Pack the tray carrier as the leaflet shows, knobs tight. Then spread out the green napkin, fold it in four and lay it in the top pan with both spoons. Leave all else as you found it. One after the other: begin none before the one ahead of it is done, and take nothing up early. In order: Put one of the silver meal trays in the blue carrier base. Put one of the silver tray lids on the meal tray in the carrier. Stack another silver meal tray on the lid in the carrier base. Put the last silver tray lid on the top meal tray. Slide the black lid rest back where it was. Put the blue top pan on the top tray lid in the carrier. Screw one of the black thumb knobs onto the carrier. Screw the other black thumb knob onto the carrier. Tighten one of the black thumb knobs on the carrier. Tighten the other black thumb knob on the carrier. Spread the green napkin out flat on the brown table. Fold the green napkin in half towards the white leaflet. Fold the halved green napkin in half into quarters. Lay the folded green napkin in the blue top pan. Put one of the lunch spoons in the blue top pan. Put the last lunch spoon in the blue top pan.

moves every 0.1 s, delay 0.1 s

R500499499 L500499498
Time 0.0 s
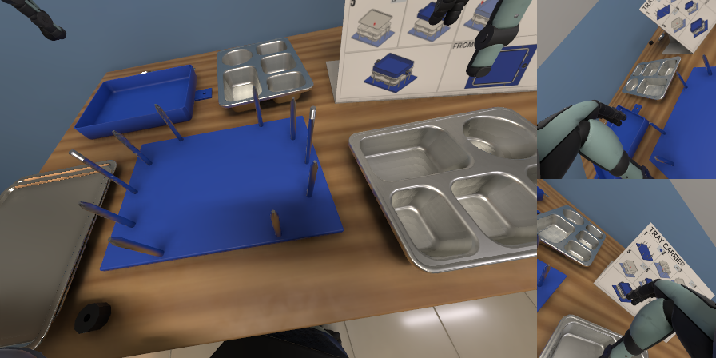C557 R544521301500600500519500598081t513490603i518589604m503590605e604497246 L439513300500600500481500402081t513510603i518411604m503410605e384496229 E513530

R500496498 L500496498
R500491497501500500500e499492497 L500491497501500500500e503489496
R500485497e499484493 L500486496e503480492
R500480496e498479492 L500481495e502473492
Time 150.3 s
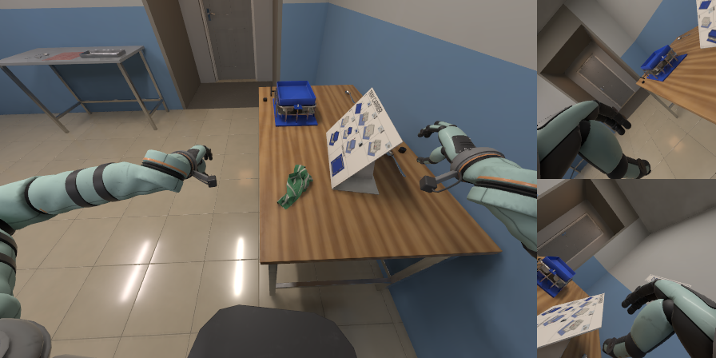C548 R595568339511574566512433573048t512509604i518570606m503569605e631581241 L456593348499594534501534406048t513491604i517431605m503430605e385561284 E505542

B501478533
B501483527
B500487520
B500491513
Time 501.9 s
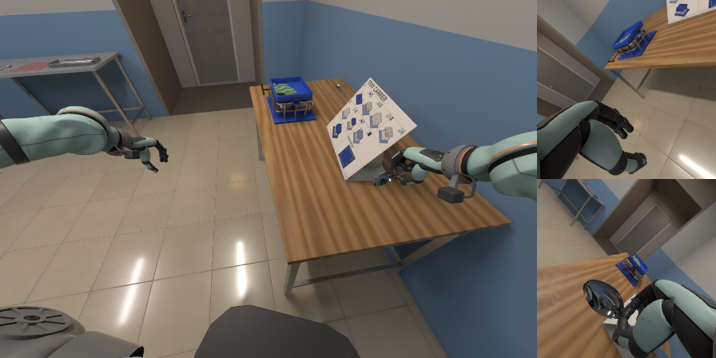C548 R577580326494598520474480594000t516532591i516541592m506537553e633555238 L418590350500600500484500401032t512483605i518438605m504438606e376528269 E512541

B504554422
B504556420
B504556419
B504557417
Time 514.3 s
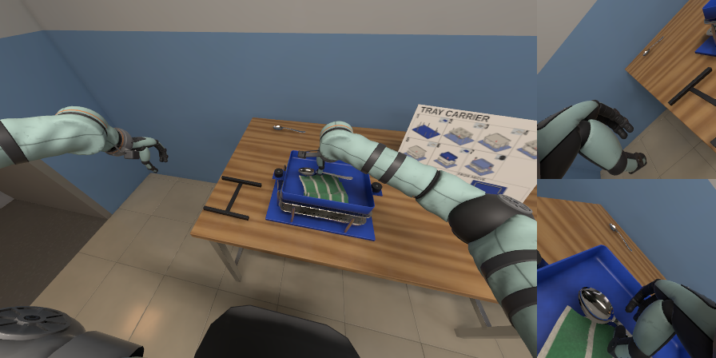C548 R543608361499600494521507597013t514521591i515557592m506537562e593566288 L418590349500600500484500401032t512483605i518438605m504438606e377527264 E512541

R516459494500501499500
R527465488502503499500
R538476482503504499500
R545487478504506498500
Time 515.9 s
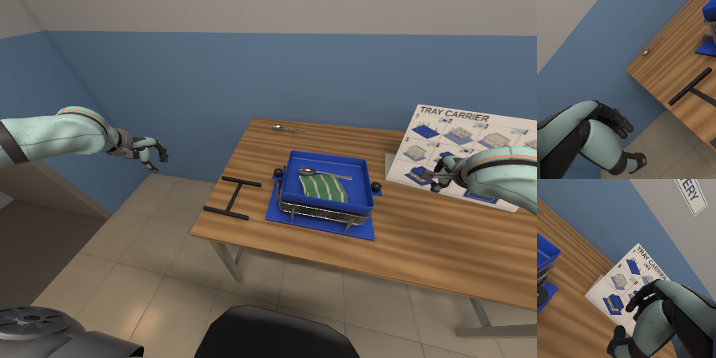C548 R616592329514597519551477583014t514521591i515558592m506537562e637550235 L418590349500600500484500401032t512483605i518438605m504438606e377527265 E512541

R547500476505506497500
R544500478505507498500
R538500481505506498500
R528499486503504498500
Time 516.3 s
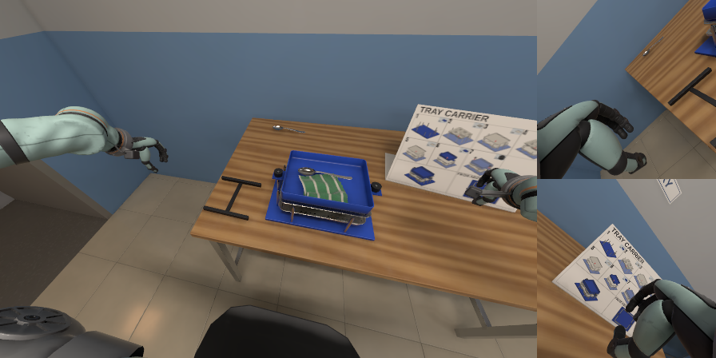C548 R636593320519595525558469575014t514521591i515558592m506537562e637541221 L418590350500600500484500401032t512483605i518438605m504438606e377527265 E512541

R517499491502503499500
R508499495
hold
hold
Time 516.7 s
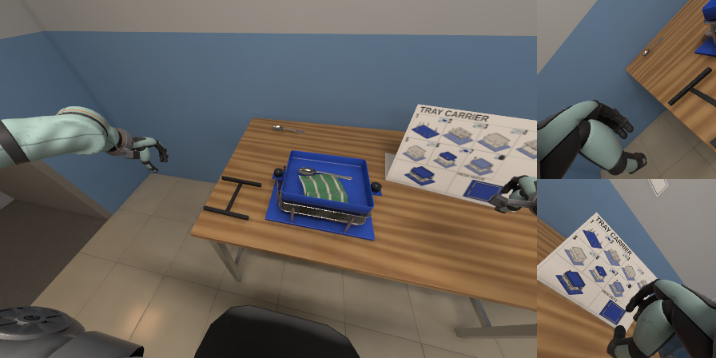C548 R643593317521594526560466572014t514521591i515558592m506537562e637538218 L418590350500600500484500401032t512483605i518438605m504438606e377528265 E512541

hold
hold
hold
R499499499
hold
R499498499
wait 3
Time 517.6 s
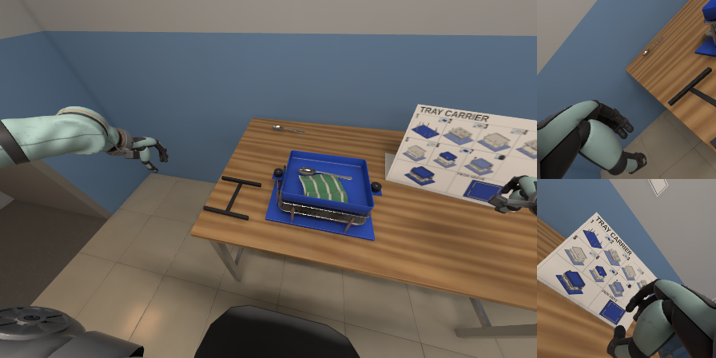C548 R642593317522594526560466572014t514521591i515558592m506537562e637538219 L418590350500600500484500401032t512483605i518438605m504438606e377528265 E512541

B501500505
B503500512
B505501521
B507501530
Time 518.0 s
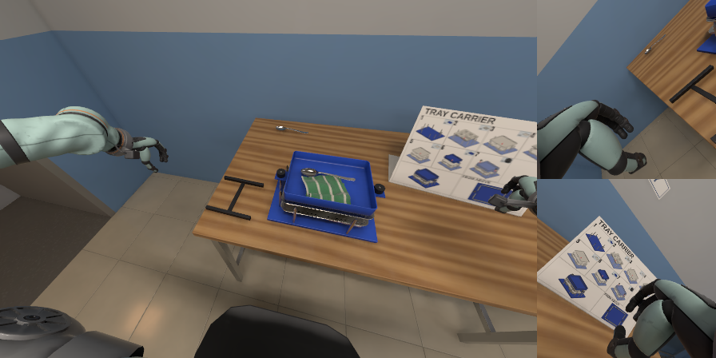C548 R642593317521594526560466572014t514521591i515558592m506537562e637538219 L418590350500600500484500401032t512483605i518438605m504438606e377528266 E512541

B508501538
B510502546
B512502553
B513502559
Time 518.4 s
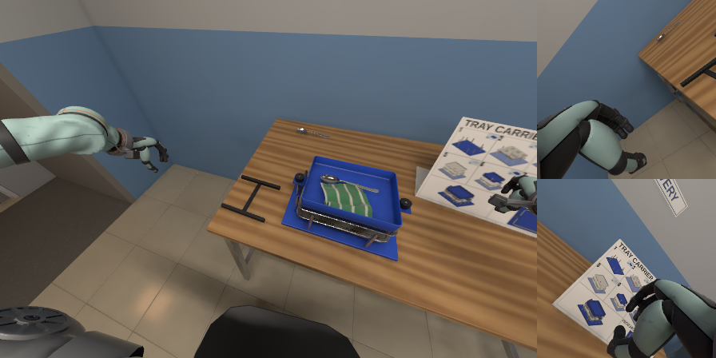C548 R642593317522594526560466572014t514521591i515558592m506537562e637538219 L418590350500600500484500401032t512483605i518438605m504438606e377528265 E512541

B514503565
B516503570
B517503574
B517503577
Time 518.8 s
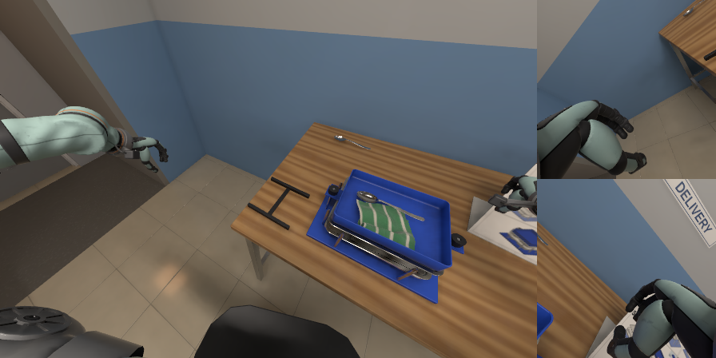C548 R642593317522594526560466572014t514521591i515558592m506537562e637538219 L418590350500600500484500401032t512483605i518438605m504438606e377528265 E512541

B517503579
B518504580
B518504580
B517503579
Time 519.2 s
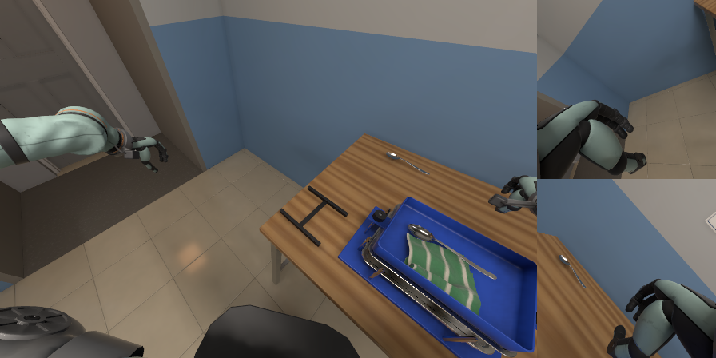C548 R642593317521594526560466572014t514521591i515558592m506537562e637538214 L417590350500600500484500401032t512483605i518438605m504438606e378527268 E512541

B517503578
B517503575
B516503571
B514503566
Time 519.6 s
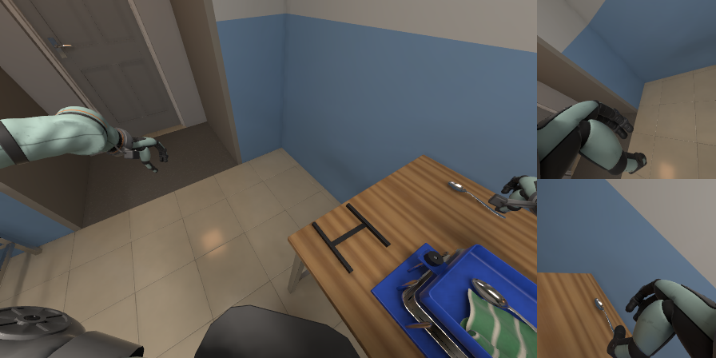C548 R642593317522594526560466572014t514521591i515558592m506537562e637538218 L418590349500600500484500401032t512483605i518438605m504438606e377527265 E512541

B513503560
B512502554
B511501547
B509501539
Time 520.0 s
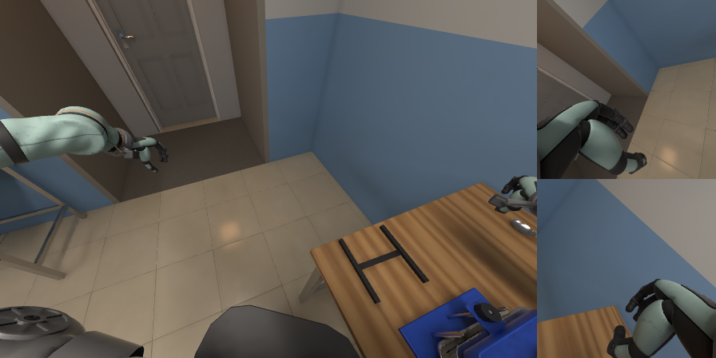C548 R642593317522594526560466572014t514521591i515558592m506537562e637538218 L418590349500600500484500401032t512483605i518438605m504438606e377527265 E512541

B507501531
R500499499 B505501523
B503501514
hold
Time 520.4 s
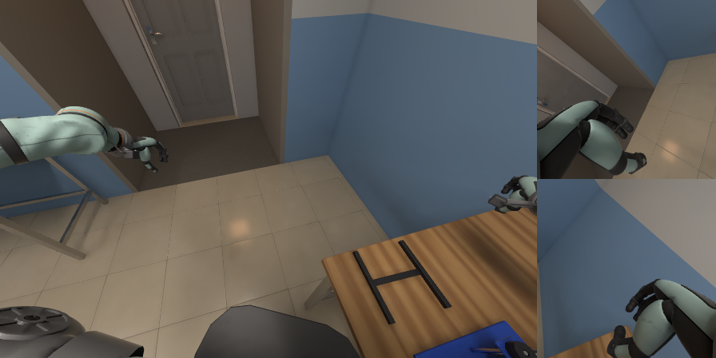C548 R642593317522594526560466572014t514521591i515558592m506537562e637538218 L418590349500600500484500401032t512483605i518438605m504438606e377527264 E512541

hold
hold
hold
hold
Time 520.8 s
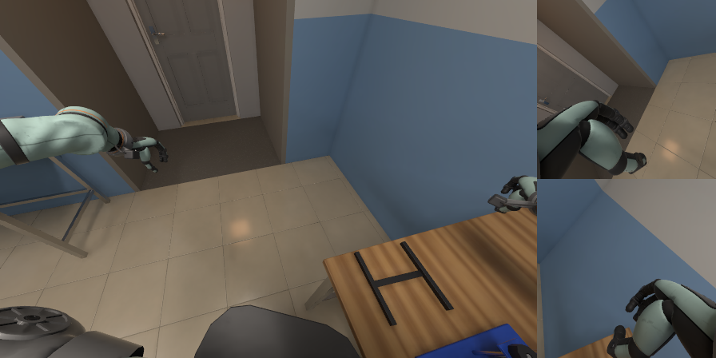C548 R642593317522594526560466572014t514521591i515558592m506537562e637538219 L418590350500600500484500401032t512483605i518438605m504438606e377527265 E512541

hold
hold
hold
E498500
E484499
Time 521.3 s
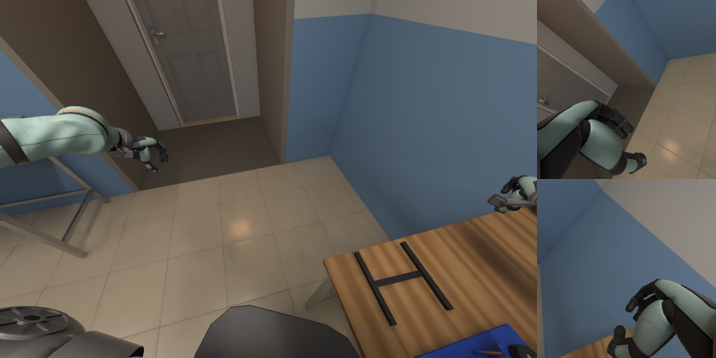C548 R642593317522594526560466572014t514521591i515558592m506537562e637538219 L418590350500600500484500401032t512483605i518438605m504438606e377527265 E512541

E458497
E425494
E394491
E370488
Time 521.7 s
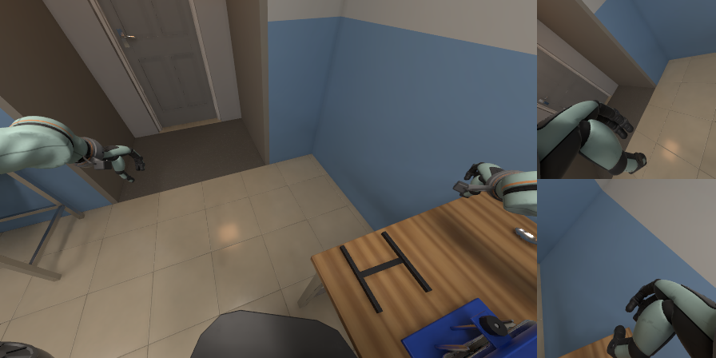C547 R622593343516594530544466583014t514521591i515558592m506537562e637538246 L395590329500600500505500400032t512483605i518438605m504438606e373528238 E500540

E357487
E355487
E365488
E386490
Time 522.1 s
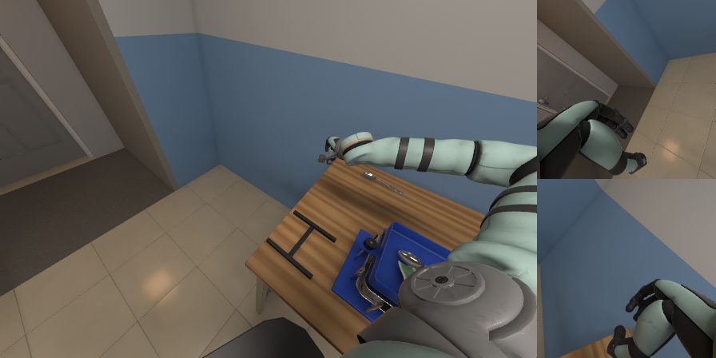C543 R548594387498594534496466594014t514521591i515558592m506537562e610539311 L360591260500600500555500416032t512483605i518438605m504438606e387529170 E469537

E417493
E452496
hold
hold
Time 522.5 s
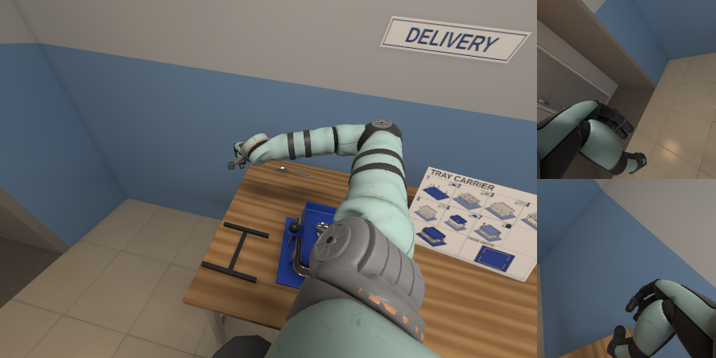C539 R479596391484594530457466584014t514521591i515558592m506537562e567541347 L360593197500600500585500447032t512483605i518438605m504438606e422530126 E445535

hold
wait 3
L501498499
R501497499 L501497499
Re500501499 Le502497503
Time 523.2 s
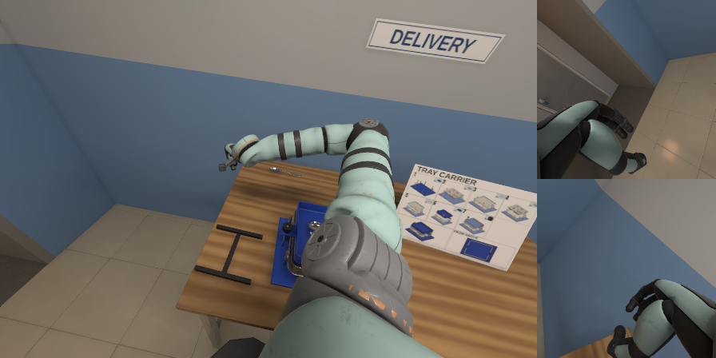C539 R476596390484594530456466583014t514521591i515558592m506537562e565541348 L361593195500600500585500448032t512483605i518438605m504438606e424530125 E444535

Re500502499 Le504494506
Re499502498 Le505492508
Re500500497 Le507491510
Re499501496 Le508493511
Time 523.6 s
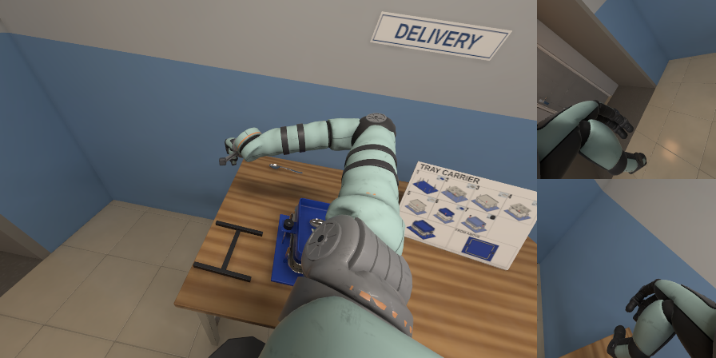C539 R479590388484594530456466583014t514521591i515558592m506537562e568535345 L364587193500600500585500448032t512483605i518438605m504438606e429520127 E444535

Re499501495 Le509496511
Re499501494 Le509500509
Re498501494 L501498499e507504507
R501498500e498501495 Le506505505
